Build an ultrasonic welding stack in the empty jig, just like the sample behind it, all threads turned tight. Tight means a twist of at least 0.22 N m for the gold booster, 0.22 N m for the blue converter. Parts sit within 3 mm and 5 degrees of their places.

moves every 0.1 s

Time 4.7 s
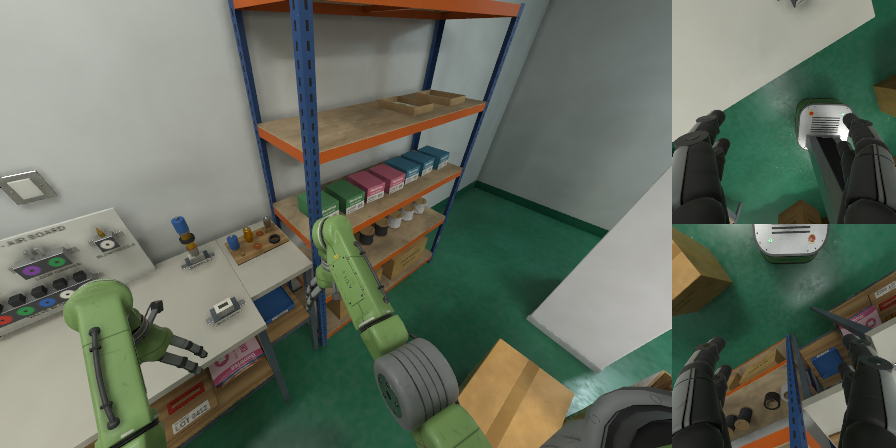C538 R498652350500600500401500488126t518426647i518574647m482574647r482426647e530604282 L401652305500600500599500512126t518574647i518426647m482426647r482574647e441616245

R501499499 L501499499
B501499503
B505498509
B509496518
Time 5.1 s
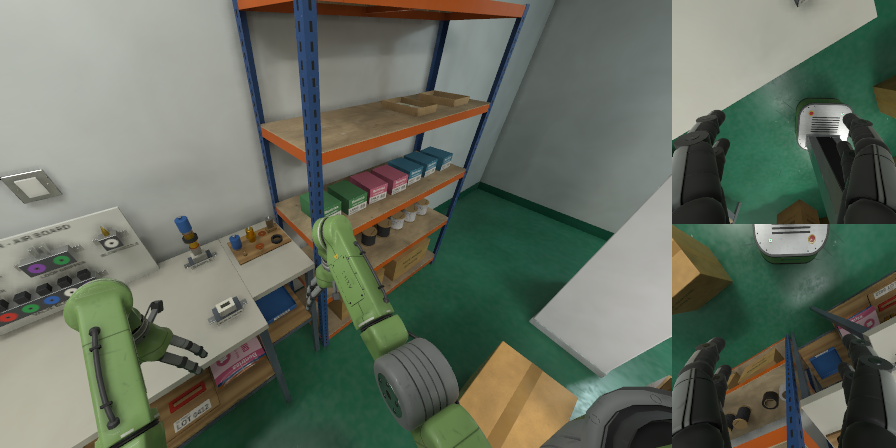C538 R498651351500600500401500488126t518426647i518574647m482574647r482426647e530604282 L401651306500600500599500512126t518574647i518426647m482426647r482574647e441616246

B514493528
B519491537
B523490546
B526489553
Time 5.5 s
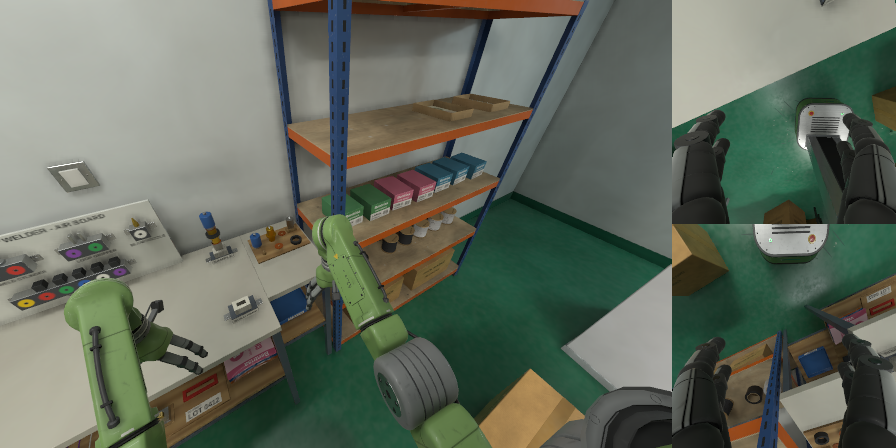C538 R498651351500600500401500488126t518426647i518574647m482574647r482426647e531604280 L401651305500600500599500512126t518574647i518426647m482426647r482574647e441616245

B530487559
B533486565
B536485571
B537484575
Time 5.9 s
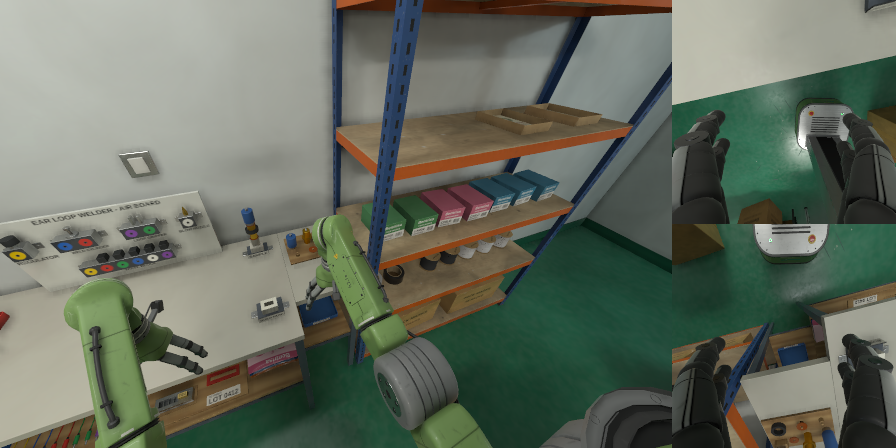C538 R498651351500600500401500488126t518426647i518574647m482574647r482426647e531604280 L401651305500600500599500512126t518574647i518426647m482426647r482574647e441616245

B539484578
B540484579
B541484580
B540484580
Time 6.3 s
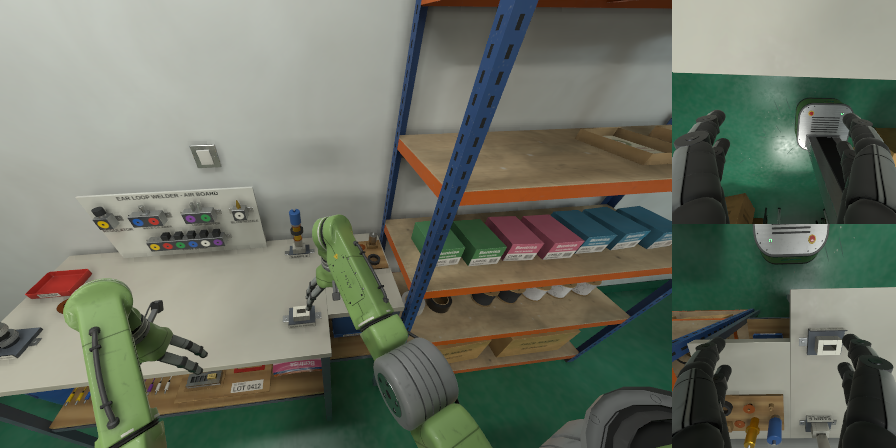C538 R498651351500600500401500488126t518426647i518574647m482574647r482426647e531604279 L401651305500600500599500512126t518574647i518426647m482426647r482574647e441616244

B539484579
B538484576
B536485572
B534486567
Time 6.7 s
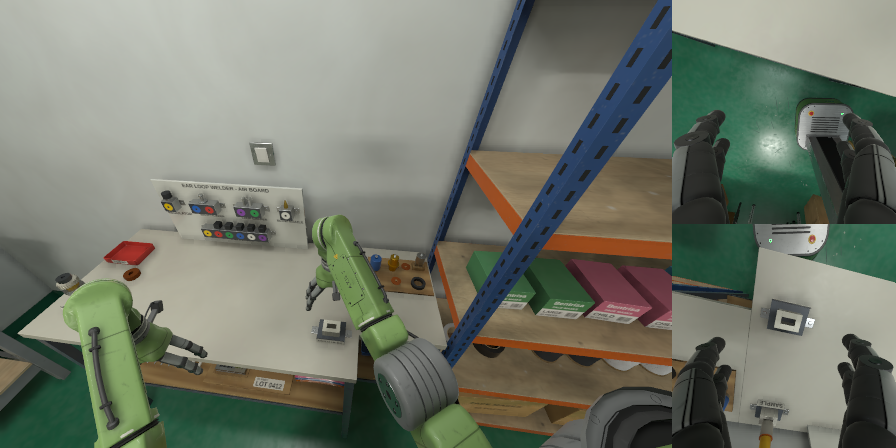C538 R498651350500600500401500488126t518426647i518574647m482574647r482426647e531604279 L401651305500600500599500512126t518574647i518426647m482426647r482574647e441616244

B531486562
B528487555
B524489548
B520492540
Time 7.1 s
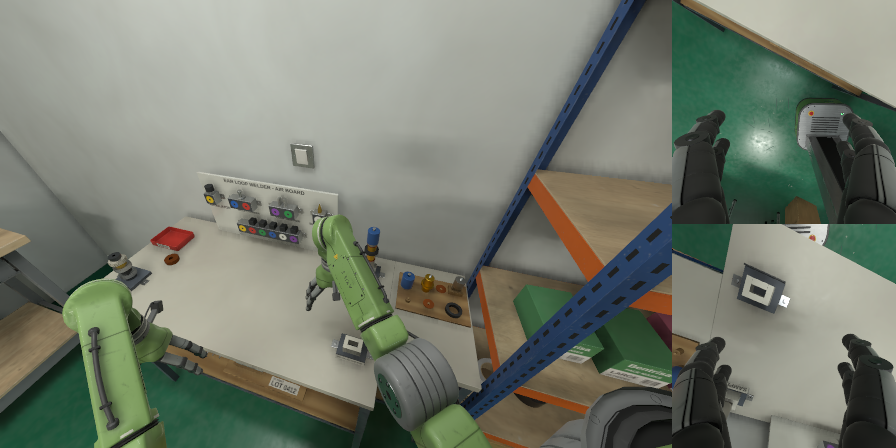C539 R498652350500600500401500488126t518426647i518574647m482574647r482426647e530604280 L401651305500600500599500512126t518574647i518426647m482426647r482574647e441616244

R500499498 B515493532
B511495523
B506497513
hold
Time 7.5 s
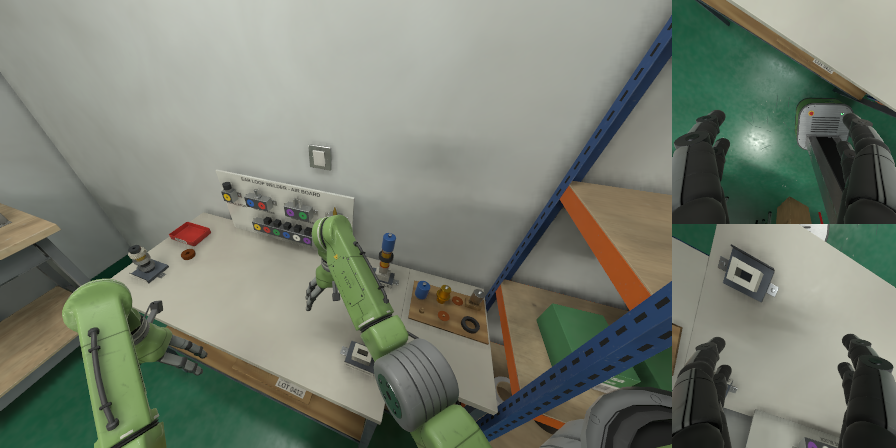C539 R498652350500600500401500488126t518426647i518574647m482574647r482426647e530604281 L401651305500600500599500512126t518574647i518426647m482426647r482574647e441616244

hold
R506495499500501500500t500501500i500499500m500499500r500501500
R513493501500502500500t500507500i500494500m500494500r500506500
R526493504500504500500t500512500i500488500m500488500r500512500e509501501
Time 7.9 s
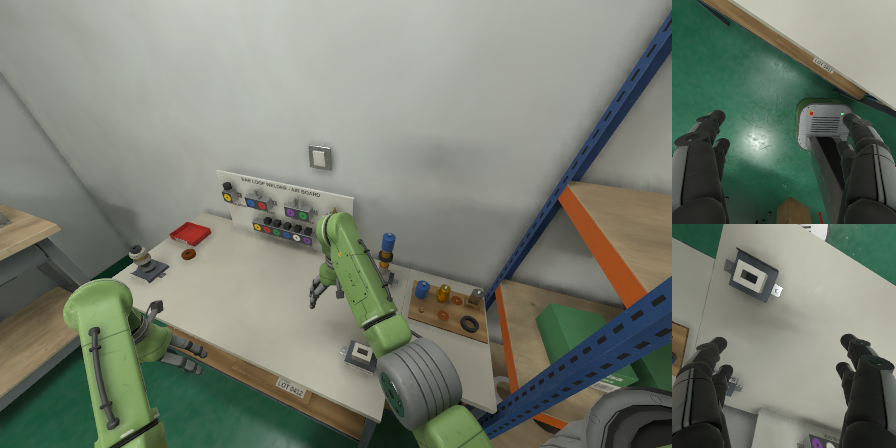C538 R502649351500600500401500490124t518430647i518570647m482570647r482430647e531603282 L401651305500600500599500512126t518574647i518426647m482426647r482574647e442616245

R539495507500505500500t500511500i500489500m500489500r500511500e514504501
R546497507500505500500t500509499i500489499m500489499r500511499e516507501
R549498507500506500500t500506500i500489500m500489500r500511500
R550500506500506500500t500505500i500489500m500489500r500511500
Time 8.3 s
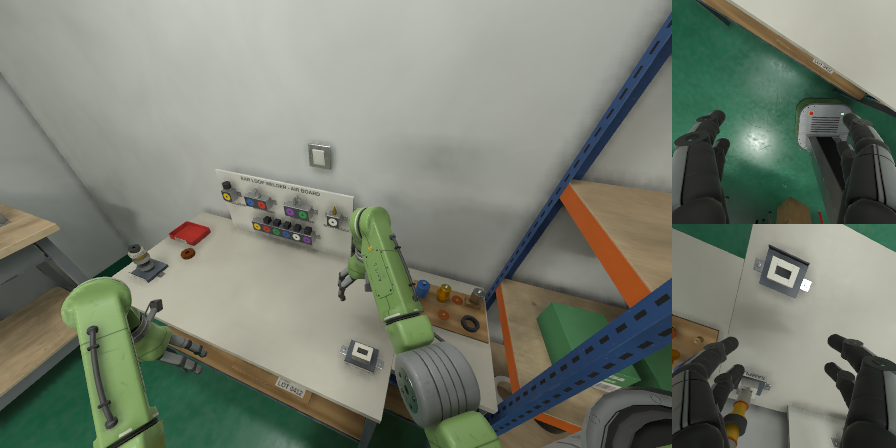C538 R522647354499600500400499499098t518442647i518555647m482555647r482445647e538605282 L401650305500600500599500512126t518574647i518426647m482426647r482574647e441615245

R550500507500505499500t500505500i500488500m500488500r500512500
R549502507500505499500t500506500i500489500m500489500r500511500
R549502507500506499500t500508500i500489500m500489500r500511500
R549502507500505499500t500509500i500488500m500488500r500512500
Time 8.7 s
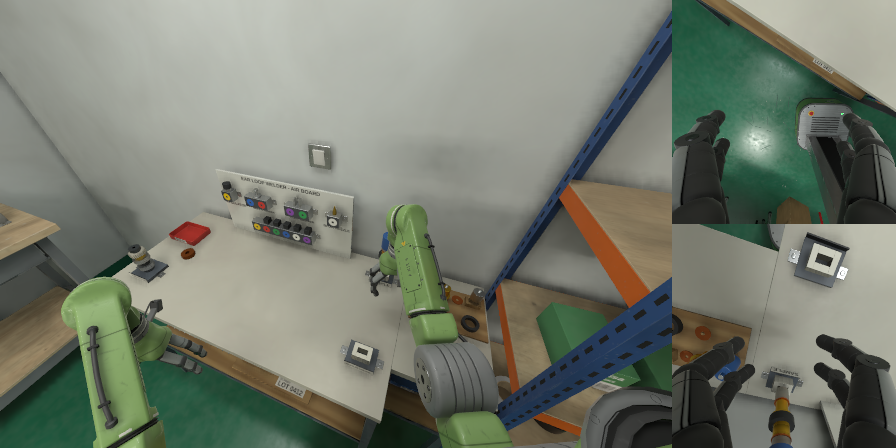C538 R544649358500600500400500507077t518450647i518543647m482543647r482457647e545605283 L401651305500600500599500512126t518574647i518426647m482426647r482574647e441615245

R549502507500505500500t500509500i500488500m500488500r500512500
R549503507501506500500t500509500i500488500m500488500r500512500
R549503507501506499500t500509500i500488500m500488500r500512500e517495509
R549503507500505499500t500510500i500495500m500495500r500505500e518492510
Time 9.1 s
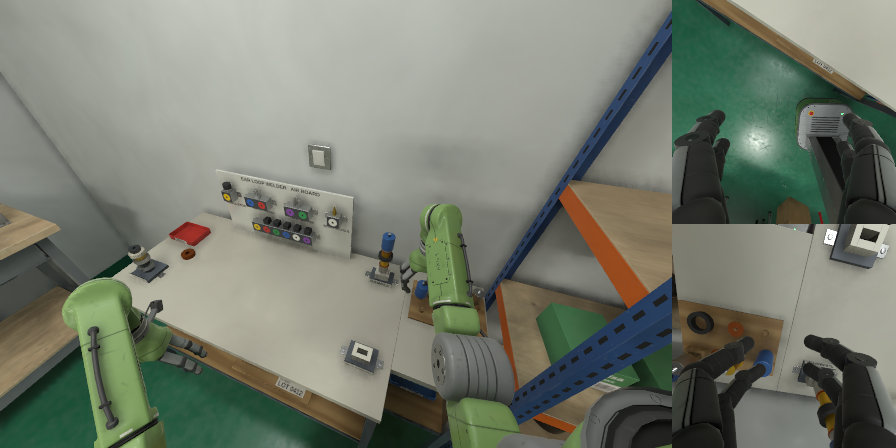C538 R565651362500600500401500515052t518461647i518529647m482529647r482471647e553605286 L401651305500600500599500512126t518574647i518426647m482426647r482574647e441616245

R548503507500505499500t500512500i500495500m500495500r500505500
R548503507501505500500t500512500i500497500m500497500r500503500
R549503507501505500500t500503499i500492498m500492498r500508498
R548503507500506499500t500510497i500481494m500481494r500519494
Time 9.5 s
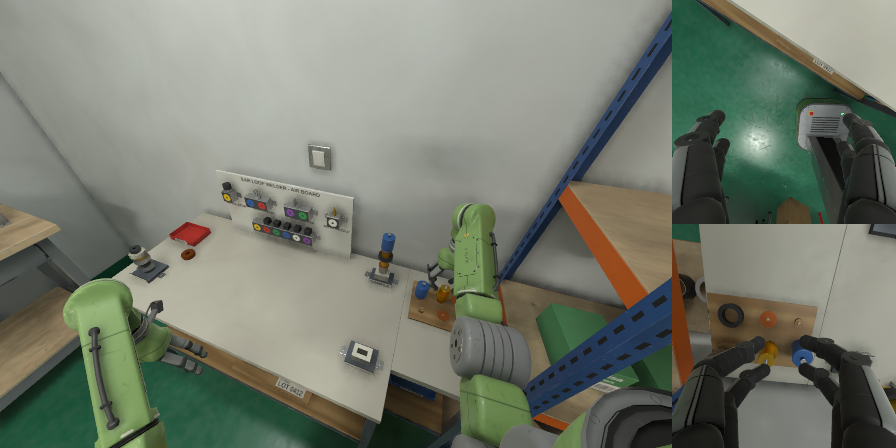C538 R587653365499600500403499522036t518472646i518523646m482523646r482477646e562603292 L401651305500600500599500512126t518574647i518426647m482426647r482574647e441616245

R548503507500506499500t500501500i500499500m500499500r500501500
R548504507501505499500t500509498i500493498m500493498r500507498
R548504507501505499500t500499502i500510503m500510503r500490503
R545503506501505499500t500499501
